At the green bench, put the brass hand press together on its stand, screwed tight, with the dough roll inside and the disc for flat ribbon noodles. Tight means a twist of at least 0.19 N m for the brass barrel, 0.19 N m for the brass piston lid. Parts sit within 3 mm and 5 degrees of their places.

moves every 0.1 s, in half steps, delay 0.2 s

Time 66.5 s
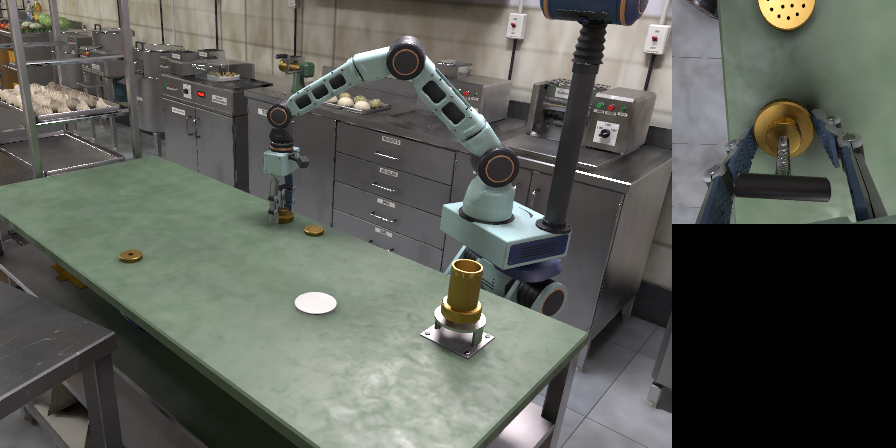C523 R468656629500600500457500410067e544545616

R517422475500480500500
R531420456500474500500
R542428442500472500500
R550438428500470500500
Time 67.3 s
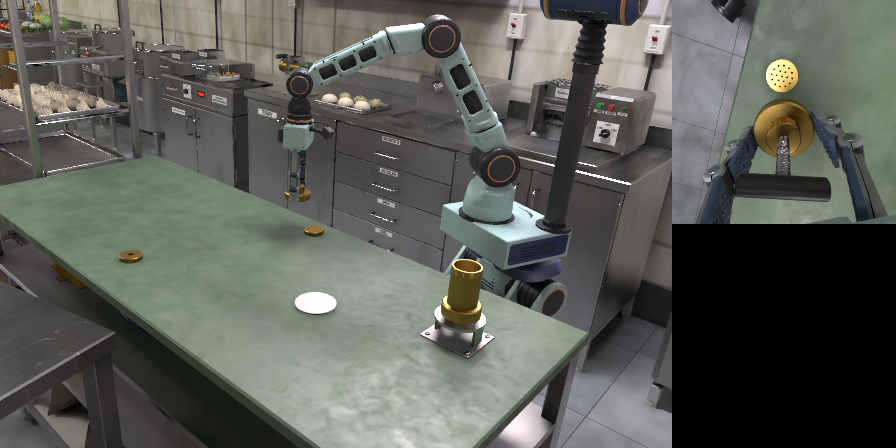C523 R481632610499600501488500401067e562532612

R559466417498470499500e549478502
R558470418498472499500e543482500
R559472414498472499500e538486496
R560474412500472500500e535488497
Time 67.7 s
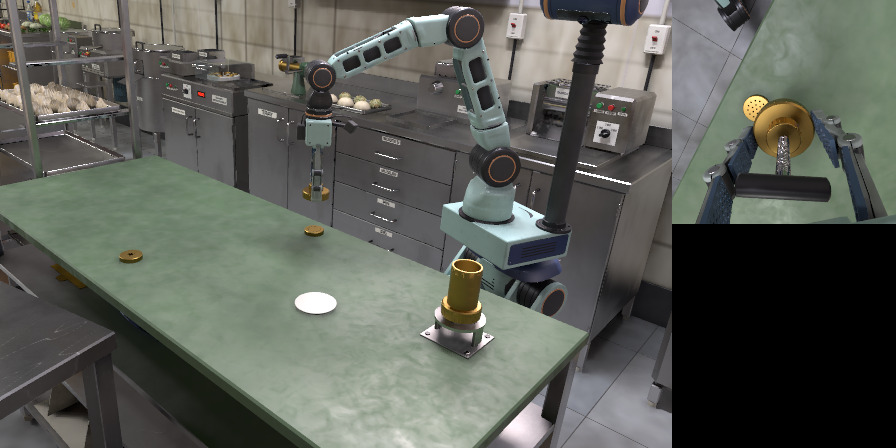C523 R494624592500600500510500401067e574526611

R559476414500470500500e531490496
R557478415500470497500e525492494
R559478414498472499500e522494491
R560480412498470499500
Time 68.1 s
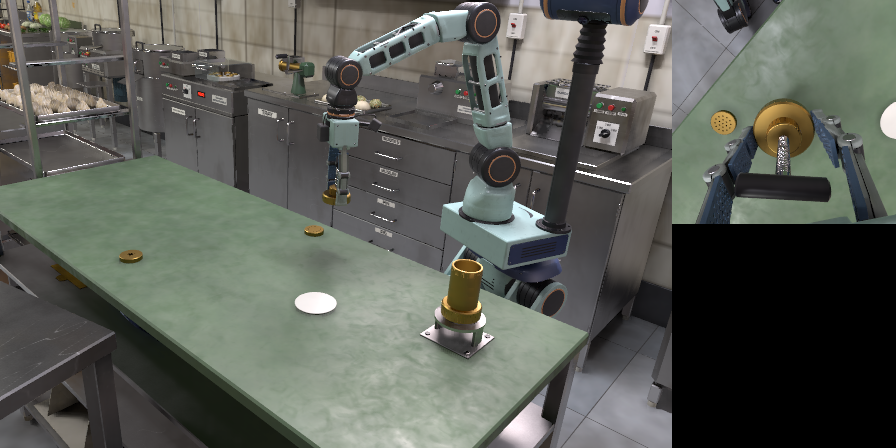C523 R507619573499600500532501405067e582523610

R561480414498470499500
R560482412498472499500
R560484412500472500500
R559484414500470500500
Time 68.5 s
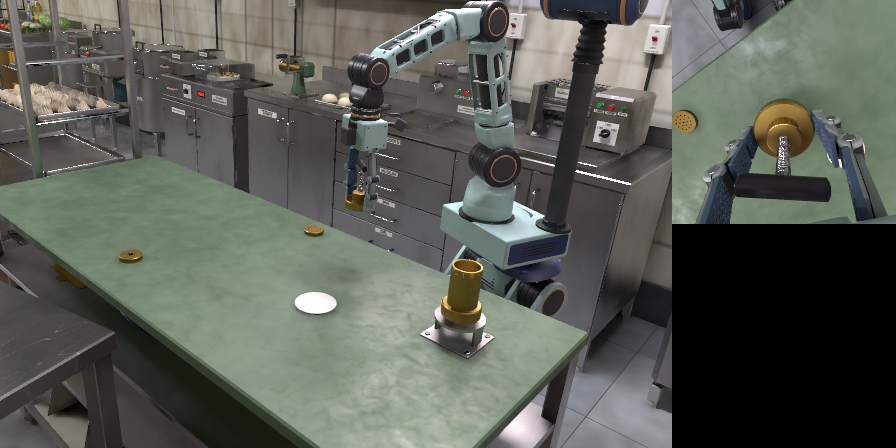C523 R520616555500600500552500414067e586522608

R559486414498470499500
R560486412498472499500
R560486412498472499500
R560488415498472499500
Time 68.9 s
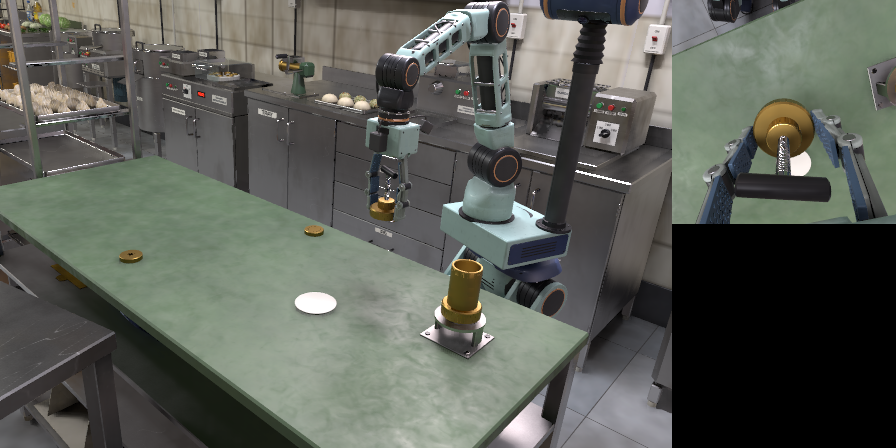C523 R534613536500600500569500428067e587522604

R559490414498470499500
R560490412500470500500
R559492414500472500500
R563492412498472499500
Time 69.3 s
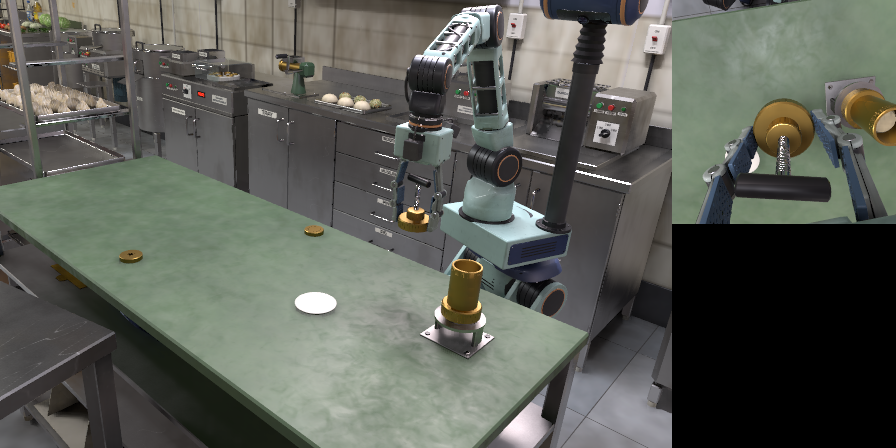C523 R547611517500600501583500445067e583525597

R559494414497472500500
R555496421497472500500
R549498429498476499500
R536500450498484499500
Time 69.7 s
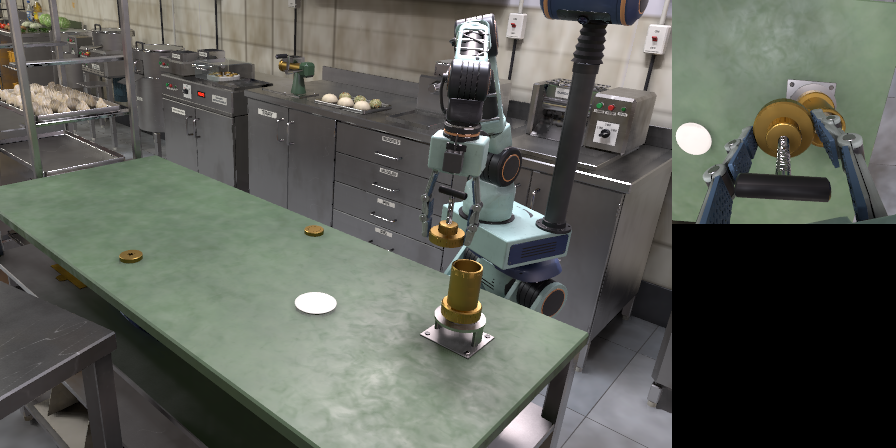C523 R559610501500600501592501462067e579529585

R523502467500490500500
R510500487497494500500
hold
R499498502500500500500
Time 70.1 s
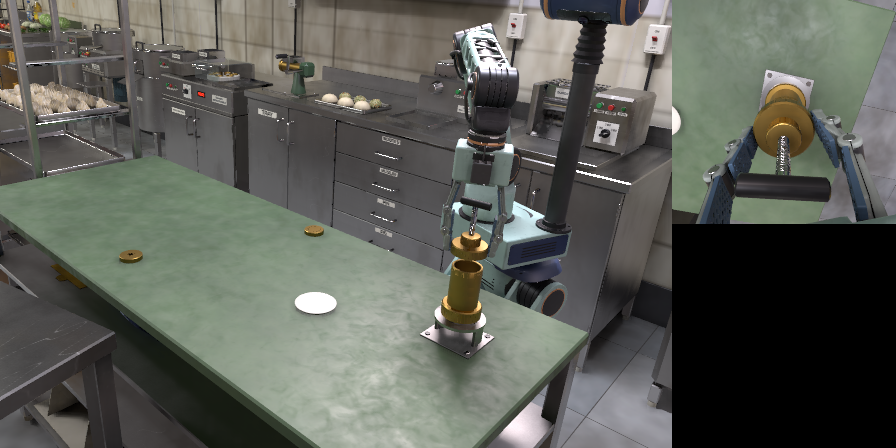C523 R567610489500600501597500475067e577534576

hold
hold
R502504501
R502514501
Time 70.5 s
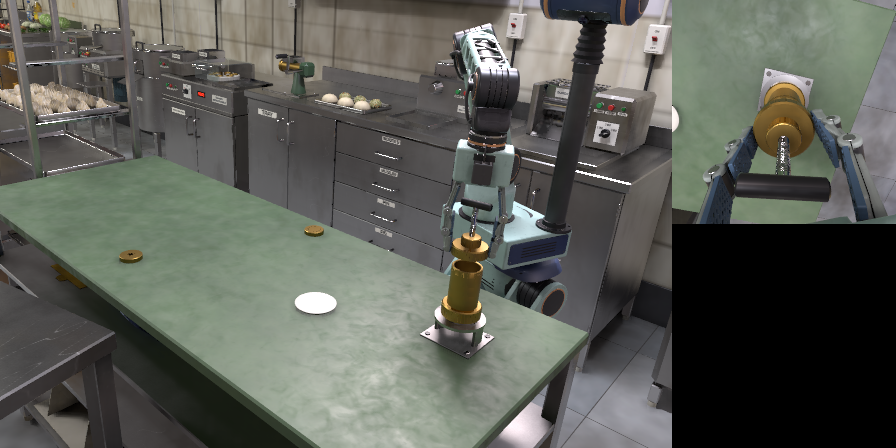C523 R567610489500600500597500475067e577534576

R502524501
R502526501
R502522501
R499514502
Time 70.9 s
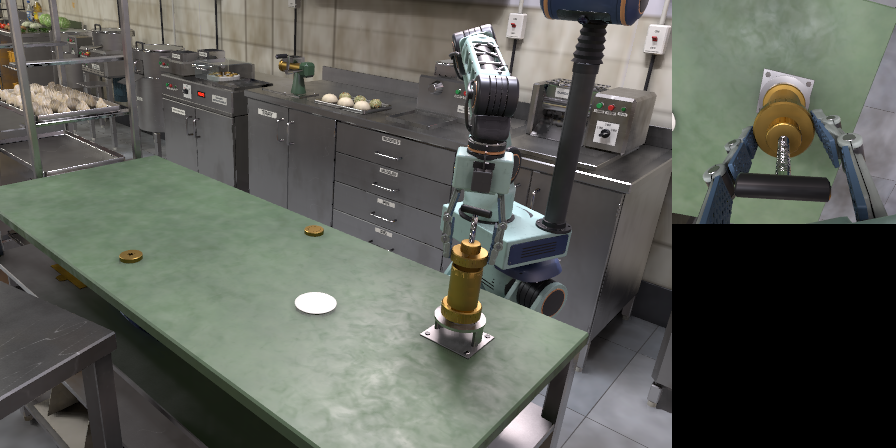C523 R568614489500600500597500475067e576535576

R499510502
R499512502
R499514502
hold
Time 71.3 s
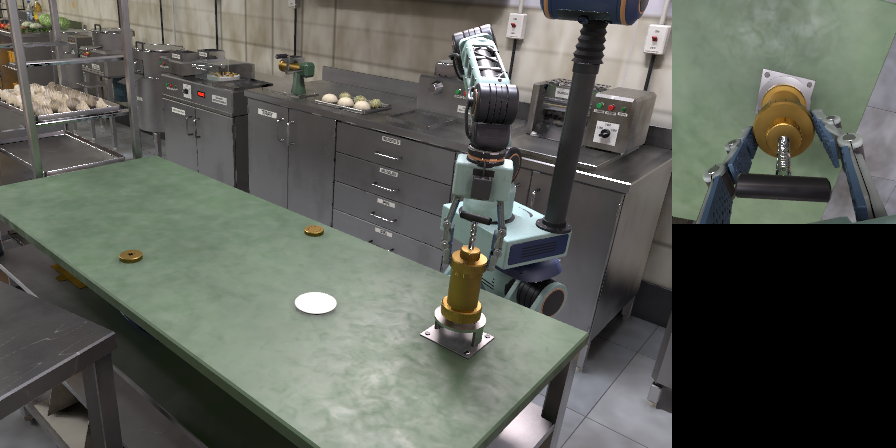C523 R568617489499600500597501475067e576535575

hold
R499504502
R499496502
R499488502
R499482502
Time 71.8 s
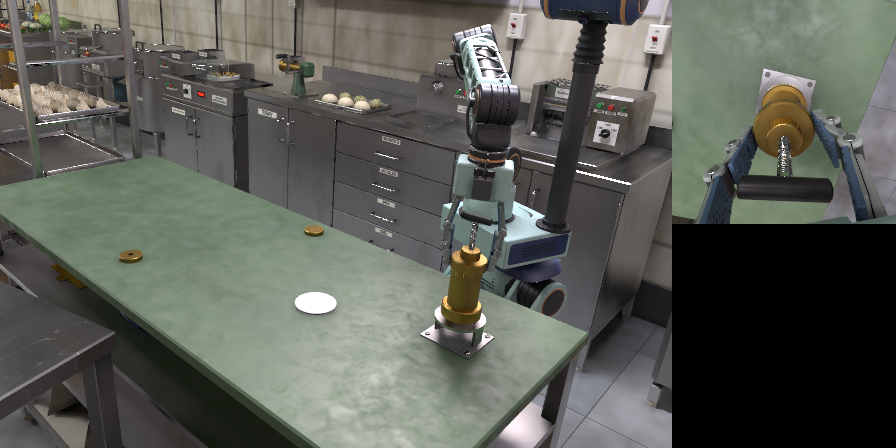C523 R568617489499600500597501475067e576535576

hold
R501492498
hold
hold
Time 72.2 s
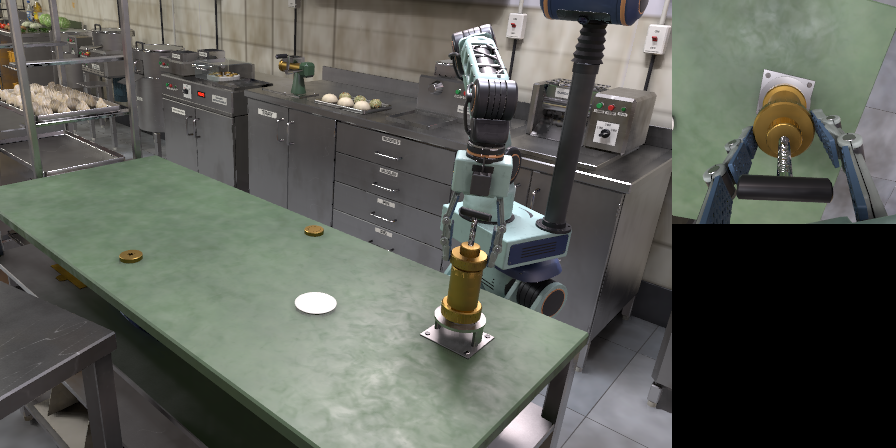C523 R567615489500600500597500475067e576535576

R500502500
R500508500
R499510502
R499510502
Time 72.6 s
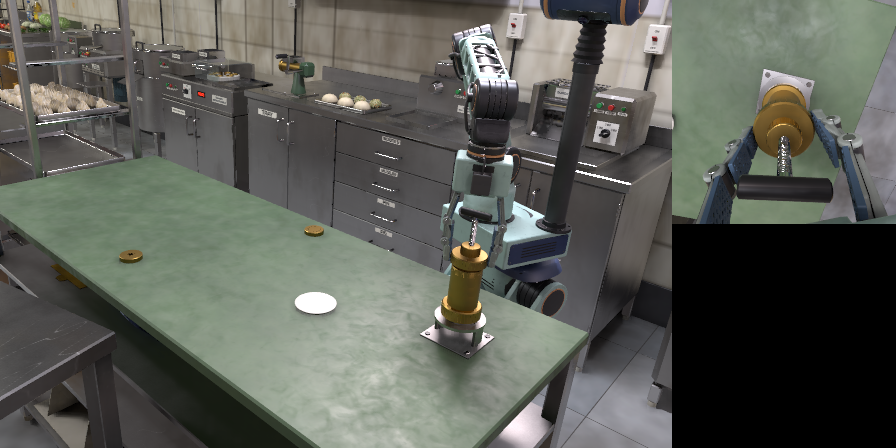C523 R568615489500600500597500475067e576535576

R502510501
R502508501
R500502500
hold
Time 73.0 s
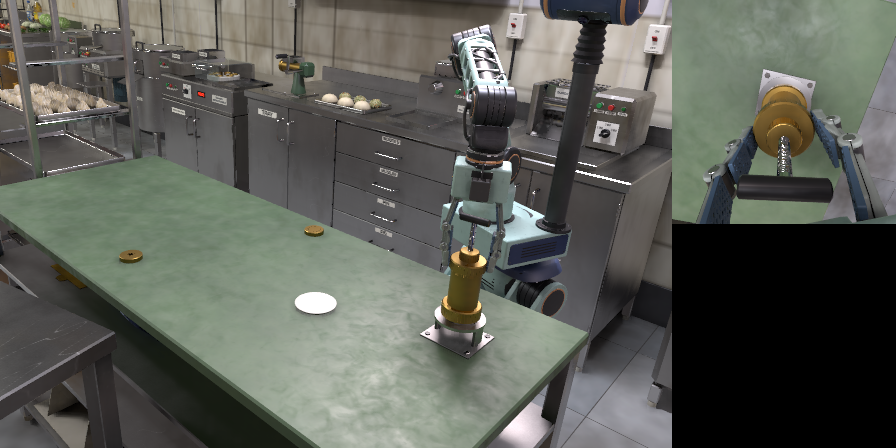C523 R567618489500600500597500475067e576535575

hold
R500500500500546500500
R500500500500592500500
R500500500499608502500
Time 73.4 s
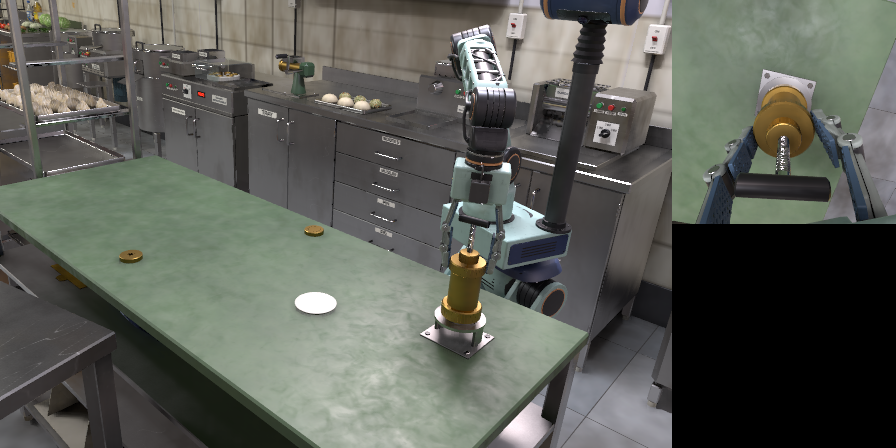C523 R567619489500600500596500471067e576535575

R501500498499612502500
R501500498499612502500
R501500498500610500500
R501500498500610500500
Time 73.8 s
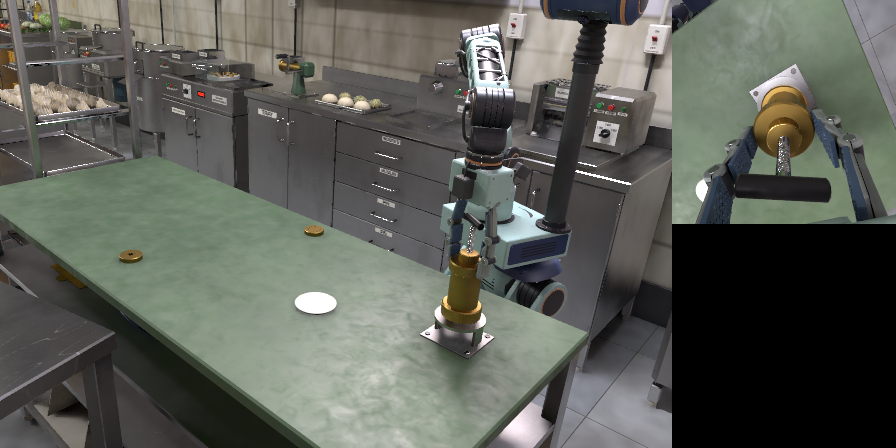C523 R567619489500600500544500410067e580534575

R501500498499612502500
R501500498499612502500
R501500498499610502500
R501500498499610502500
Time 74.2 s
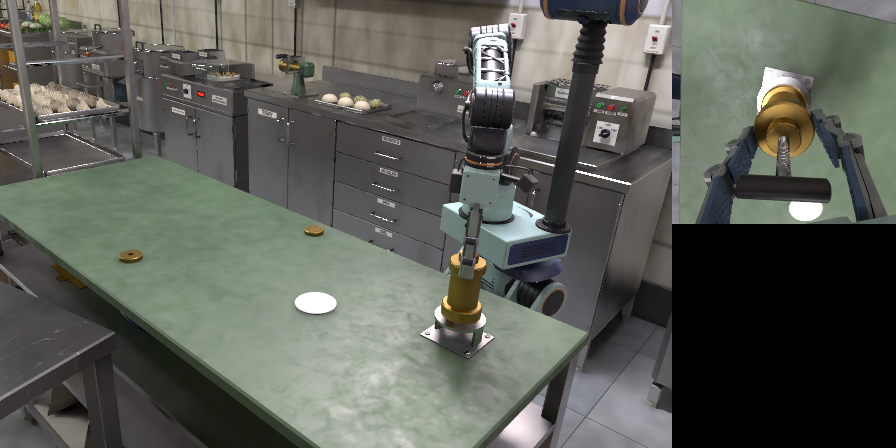C523 R567619489500600500463500407067e584533574

R501500498499610502500
R501500498499610502500
R501500498499612502500
R501500498499612502500
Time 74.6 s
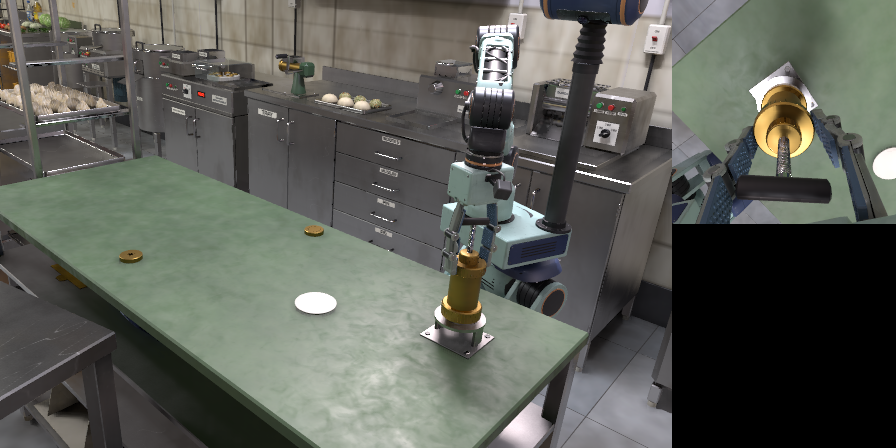C523 R567619489500600501407501464067e587533572

R501500498498610503500
R501500498498610503500
R501500498500612503500
R501500498500610503500e525502491
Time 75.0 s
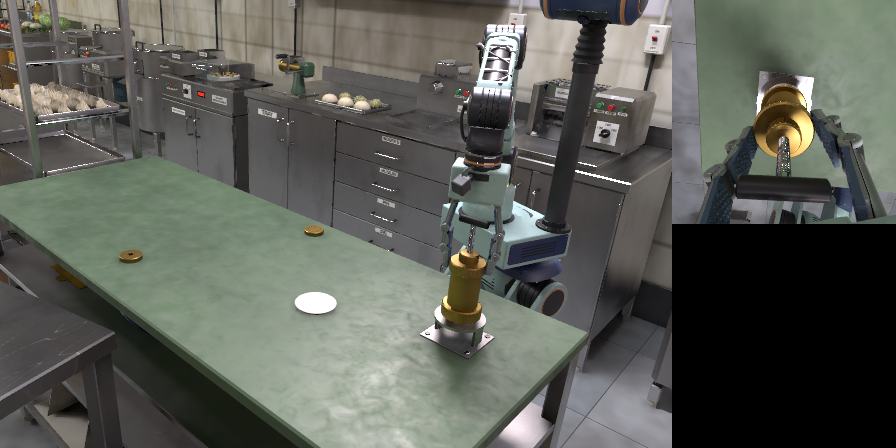C523 R567619489501600500406501535067e591532572

R501500498500610503500
R501498498500610503500
R501498498502612501500
R501498498502612501500
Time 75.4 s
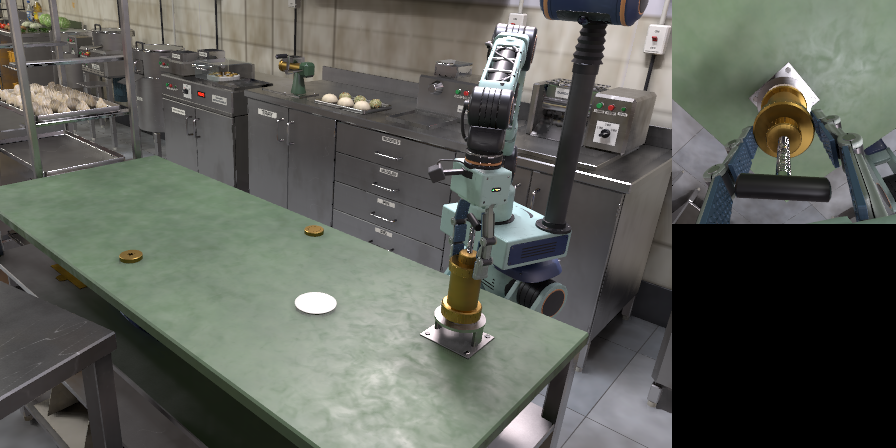C523 R567619489500600499473501596067e595532571

R501498498502612501500
R501498498502610501500
R500498500500612500500
R500498500500610500500
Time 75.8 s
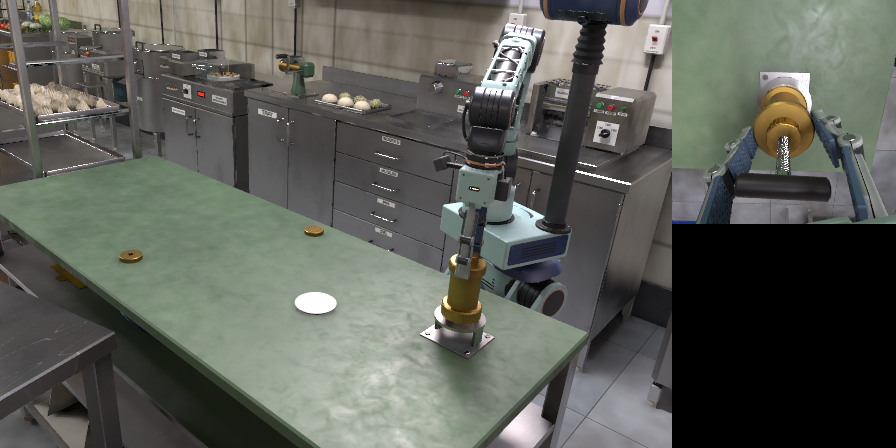C523 R567619489500600499553501584067e599532570

R502498501500612500500
R503498500500612500500
R503498500500606500500
R503498500500580500500
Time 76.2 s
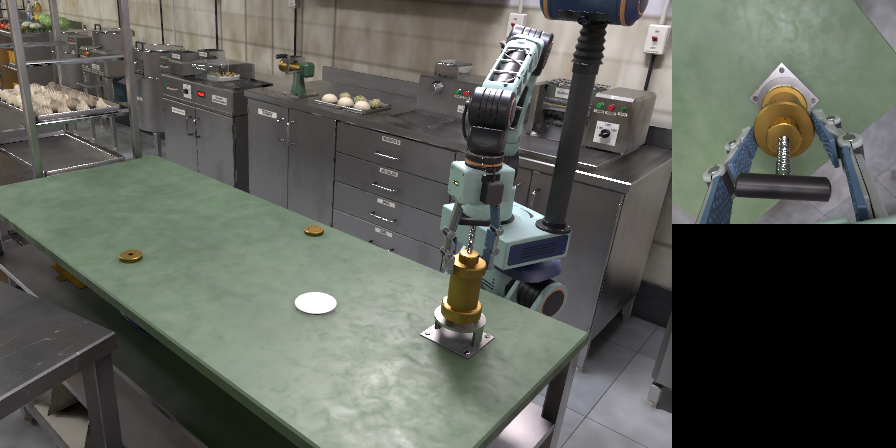C523 R567619489500600500598500518067e602533568

R502498501500550500500e520504490
R502500501500538500500e544512479
R502500501500536500500e568526464
R503500502500536500500e577538456
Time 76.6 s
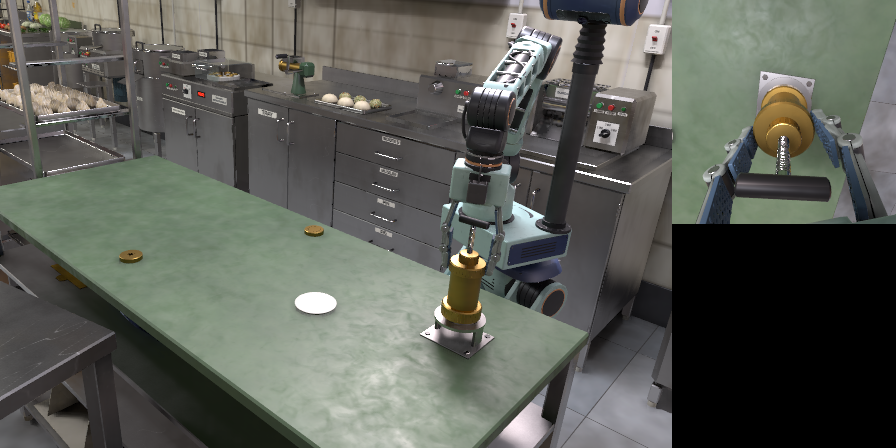C523 R567619489500600500595500468067e606534566

R503500502500534500500e576550450
R504498501500522500500e555542461
R504498501502508501500
hold
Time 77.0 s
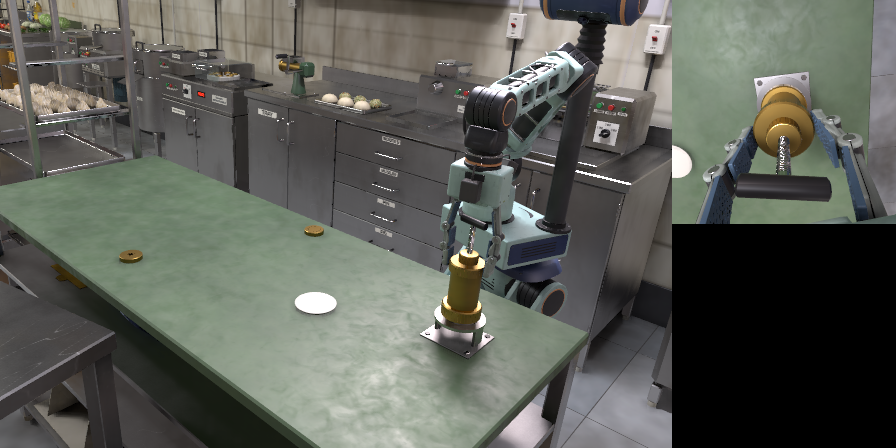C523 R567619489500600500581500442067e621542557

hold
R504500501502500501514
hold
hold
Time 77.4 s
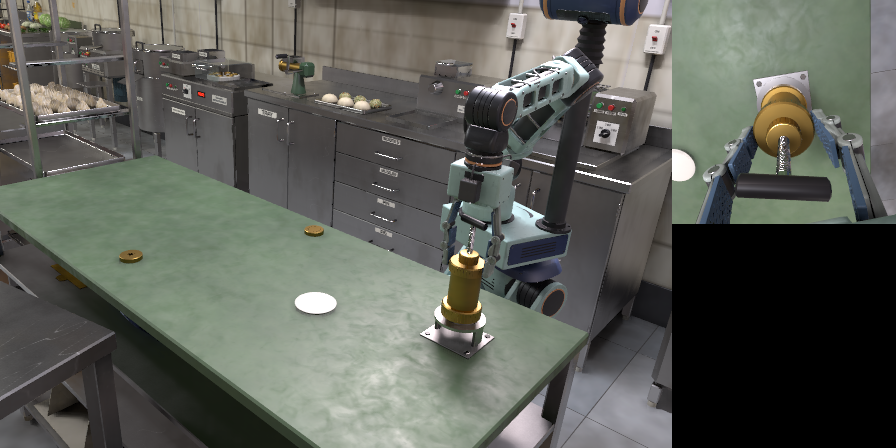C523 R567619489500600500580500440068e624544555

hold
R497502500500486500500
R499500502500444500500
R499500502500406500500
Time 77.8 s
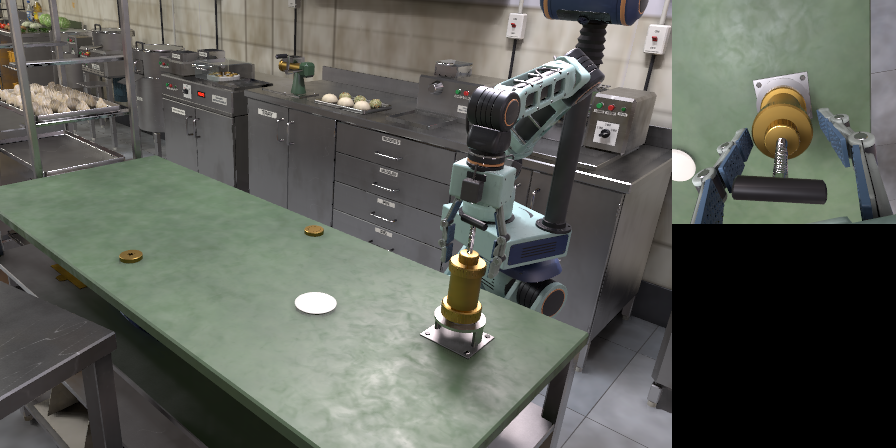C523 R568619489500600500581500441081e624544555

R500500500501390498500
R498500499501390498500
R498500499500388500500e478484516
R500500500500388500500
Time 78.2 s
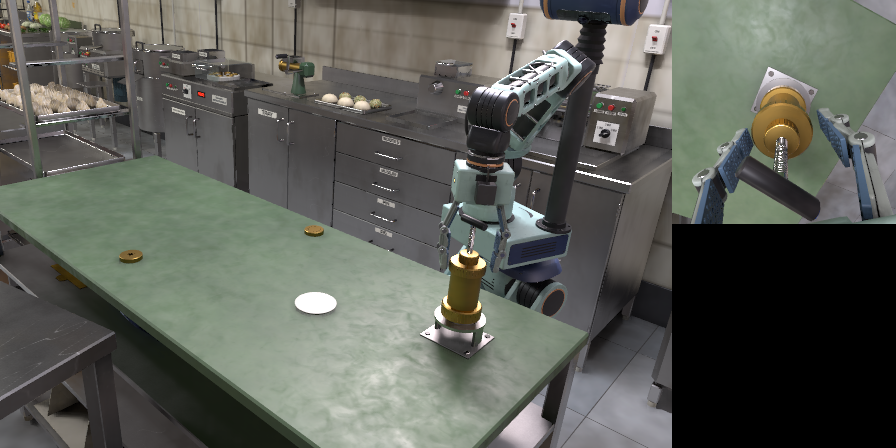C523 R568619489500600501600500505081e620541558

R502500501501388498500
R497500500501390498500
R498498499498388499500e480488513
R501500498498390499500
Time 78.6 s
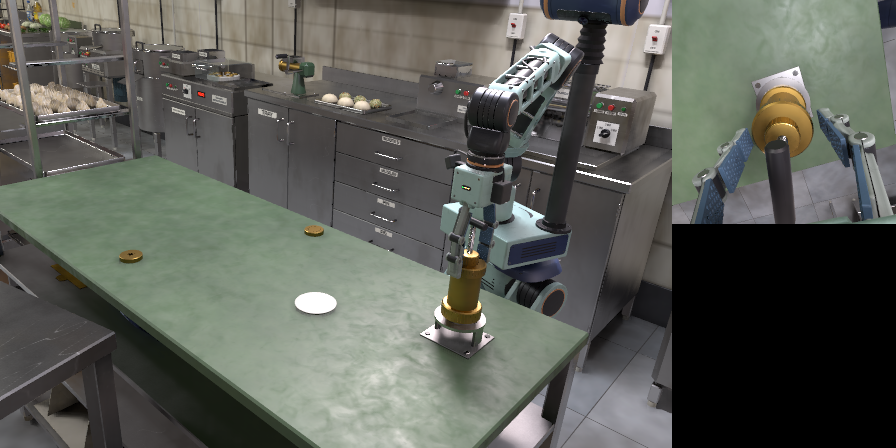C523 R568619489500600501563500578081e615538561

R502500501500390500500
R499500502501390498500
R500500500501390498500
R500500500500388500500
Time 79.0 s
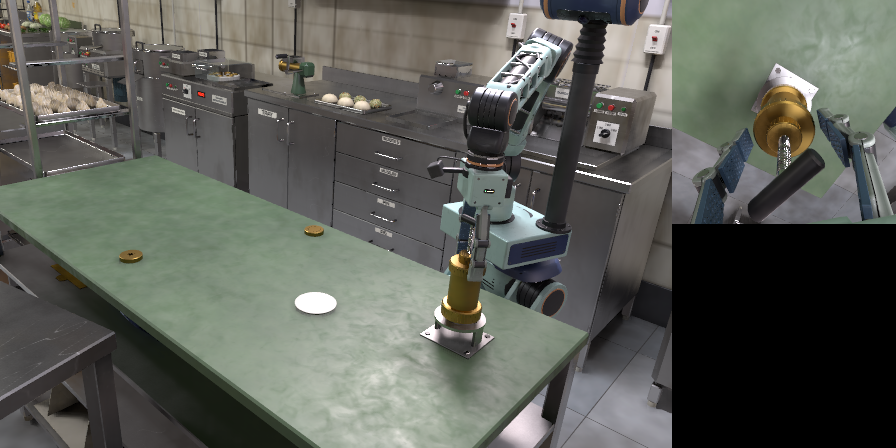C523 R568619489500600500485500599081e610535564

R500500500500390500500
R500500500500390500500e486498505
R498500499501388498500
R500500500501390498500
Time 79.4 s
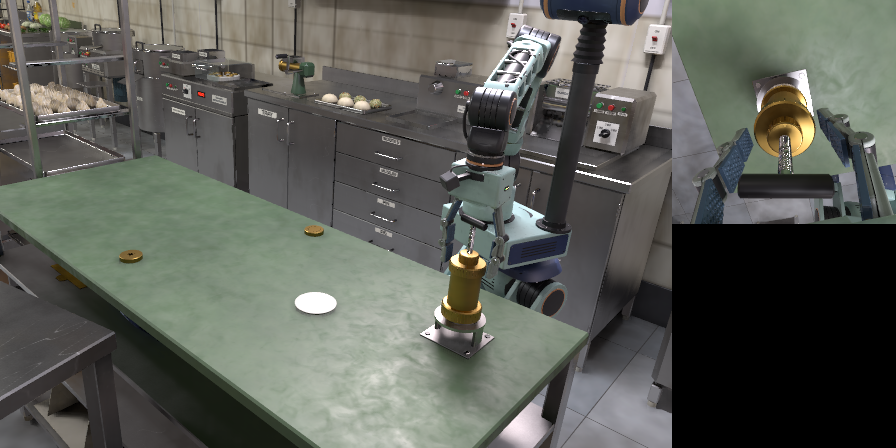C523 R567619489500600500417500555081e605533567

R499500502500390500500
R500500500500390500500
R501500498500388500500
R500500500500390500500
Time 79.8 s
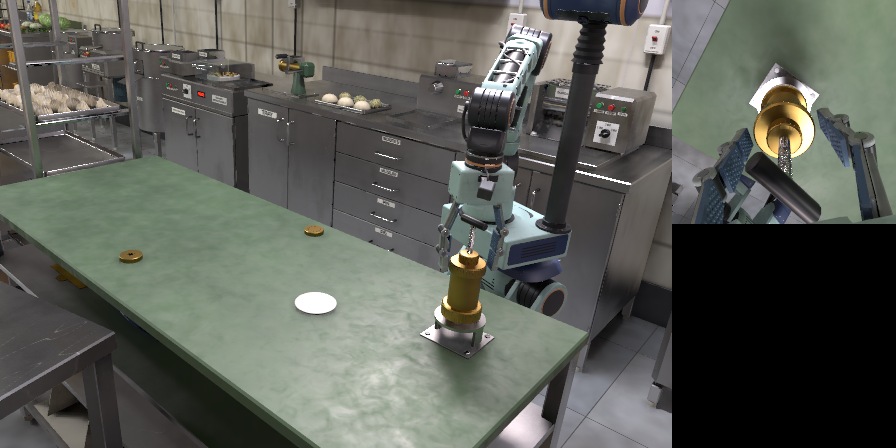C523 R567619489500600500403500475081e602533568

R500500500500390500500e489498504
R500500500501390498500
R500500500501390498500
R499500502500390500500
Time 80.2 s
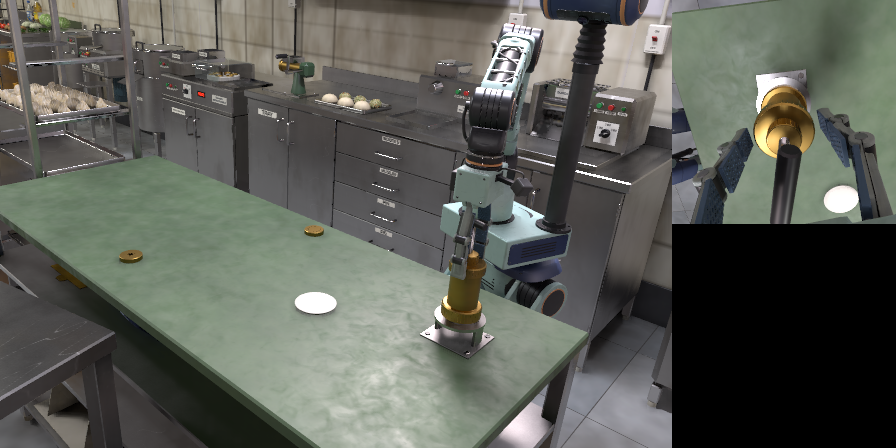C523 R567619489500600500445500417081e598532570

R500500500500388500500
R500500500500390500500
R500500500500390500500e489500504
R500500500500400500500
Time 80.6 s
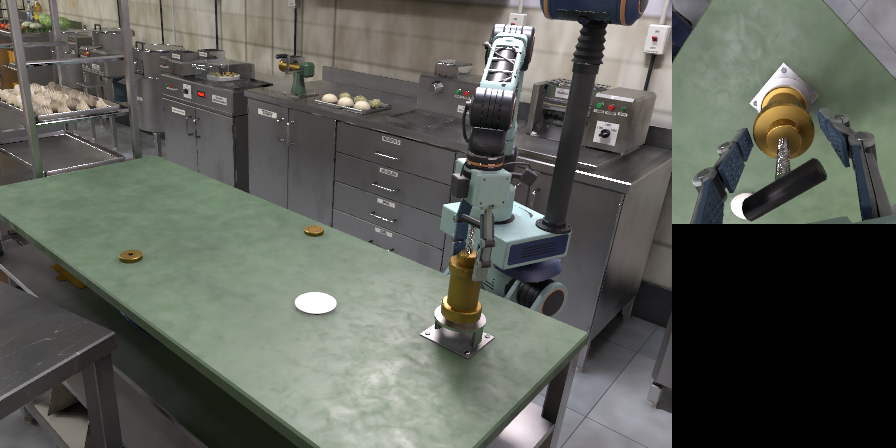C523 R568619489500600500534500406081e594532571

R500500500500428500500
R499500502500456500500
R500500500500468500500
R500500500500470500500
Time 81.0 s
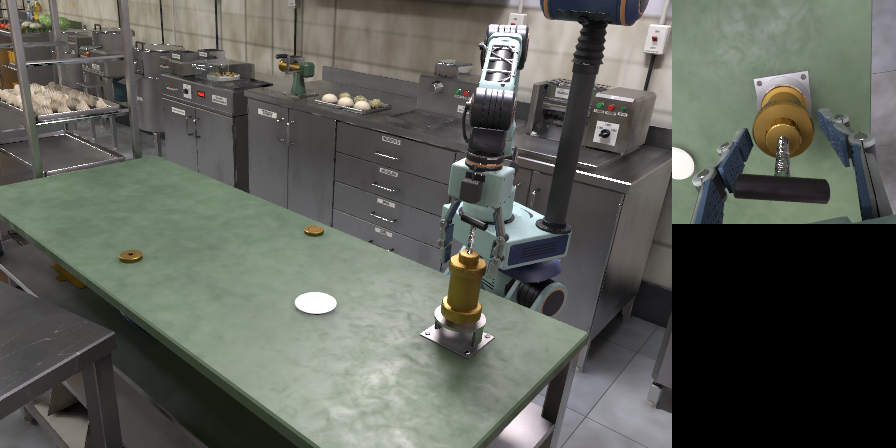C523 R567619489500600500583500444081e592532572

R500502500501470498500e474504505
R502504501501470498500e443508512
R497502500500472500500e432512516
R498496499
